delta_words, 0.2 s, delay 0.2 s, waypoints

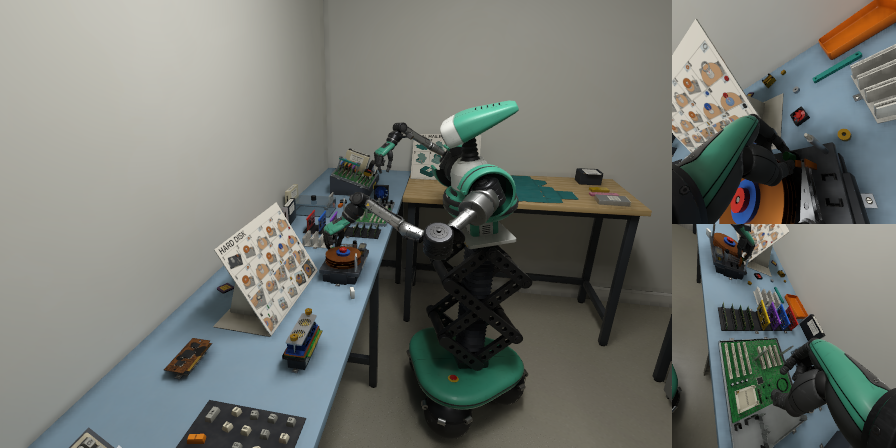R 225 536 2057, 0 100 0, -85 0 -52, 15, tips 15 26 124, 16 68 125, 6 44 75, -10 40 66, -21 39 60. L -27 690 1490, -2 100 0, 99 2 10, 1, tips 15 -35 124, 16 -59 125, 7 -44 65, -10 -41 59, -22 -40 53. Base. Camera 762, -1 37 93, 100 2 0

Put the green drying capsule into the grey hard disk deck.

R left 1 up 1 near 1 tipaway 0 close 1t500500500i500500500m500500500r500500500l500500500 L down 1 tipaway 0 open 5t500504500i499497500m500500501r500500500l501501501 B500500500
